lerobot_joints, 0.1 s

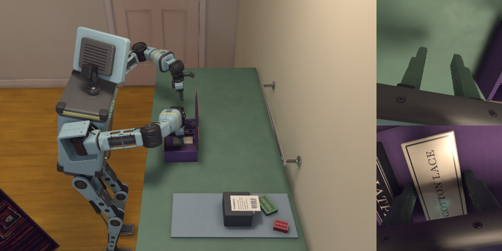R joints 111 4 -108 81 93 -72 76, 493 31 17, 14 0 -99, 2 -100 0, 65. L joints 126 54 -105 103 99 -85 49, 486 294 143, 13 -2 -99, 3 -100 2, 34. Torso joints 496. Base. Camera 543 -1541 1435, -1 77 -64, 100 0 -1
{"right_j1.pos": 111.3, "right_j2.pos": 4.2, "right_j3.pos": -108.2, "right_j4.pos": 81.5, "right_j5.pos": 93.2, "right_j6.pos": -71.9, "right_j7.pos": 75.5, "right_grip.pos": 59, "left_j1.pos": 125.8, "left_j2.pos": 53.7, "left_j3.pos": -105.3, "left_j4.pos": 102.6, "left_j5.pos": 99.1, "left_j6.pos": -84.9, "left_j7.pos": 48.9, "left_grip.pos": 31, "t1.pos": 495.9, "forward.pos": 0.0, "left.pos": 0.0, "turn_left.pos": 0.0}

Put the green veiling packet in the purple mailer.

{"right_j1.pos": 112.7, "right_j2.pos": 4.7, "right_j3.pos": -107.0, "right_j4.pos": 82.2, "right_j5.pos": 94.1, "right_j6.pos": -73.3, "right_j7.pos": 75.5, "right_grip.pos": 65, "left_j1.pos": 125.8, "left_j2.pos": 53.7, "left_j3.pos": -105.3, "left_j4.pos": 102.6, "left_j5.pos": 99.1, "left_j6.pos": -84.8, "left_j7.pos": 48.9, "left_grip.pos": 31, "t1.pos": 496.0, "forward.pos": 0.0, "left.pos": -0.1, "turn_left.pos": 0.0}
